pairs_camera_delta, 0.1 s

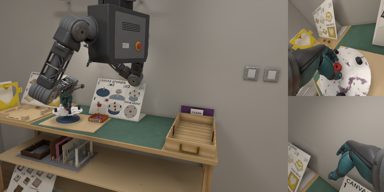R -434 -259 1631, -50 75 43, 7 -46 88, 49, tips 15 3 125, 14 90 125, 6 44 74, -10 40 66. L -533 78 1437, -3 97 24, 68 20 -71, 43, tips 15 -18 124, 24 -76 125, 6 -76 125, -10 -40 66. Base. Camera 533, 5 -97 -23

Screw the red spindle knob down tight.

R: position x=+0 y=+0 z=+0 rotation rx=+0.0 ry=-0.1 rz=+0.0 grip=-1 thumb thumb_x=+0 thumb_y=+0 thumb_z=+0 index index_x=+0 index_y=+1 index_z=+0 middle middle_x=+0 middle_y=+0 middle_z=+0 ring ring_x=+0 ring_y=+0 ring_z=+0 | L: position x=-1 y=+0 z=+0 rotation rx=+0.9 ry=-27.4 rz=-5.8 grip=-1 thumb thumb_x=+0 thumb_y=+0 thumb_z=+0 index index_x=+0 index_y=+0 index_z=+0 middle middle_x=+0 middle_y=-1 middle_z=+0 ring ring_x=+0 ring_y=+0 ring_z=+0 | base forward=+0 left=+0 turn_left=+0.0
